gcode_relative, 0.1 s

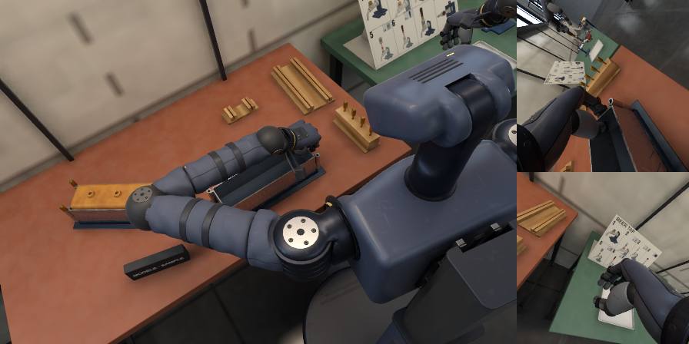R 445 -401 212, 0 1 -100, 100 0 0, 21, tips 15 29 124, 21 65 125, 4 65 125, -13 65 122, -27 67 109. L 415 57 70, 28 -6 -96, -16 98 -11, 2, tips 14 -38 124, 23 -55 125, 6 -55 125, -10 -43 56, -22 -42 51. Base. Camera -178 318 946, 55 -10 -83, -37 -92 -13

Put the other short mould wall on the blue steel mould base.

T1 G91 G1 X0.0 Y0.4 Z-0.1 A0.0 B0.0 C0.0 S21.1
T2 G91 G1 X0.0 Y0.0 Z5.0 A0.0 B0.0 C0.0 S16.8
T2 M100 (thumb) 0.4 3.4 -0.1
T2 M100 (index) -0.3 -4.5 -0.1
T2 M100 (middle) 0.5 -3.6 -0.1
T2 M100 (ring) 0.1 2.1 2.1
T2 M100 (little) -0.4 0.5 2.0
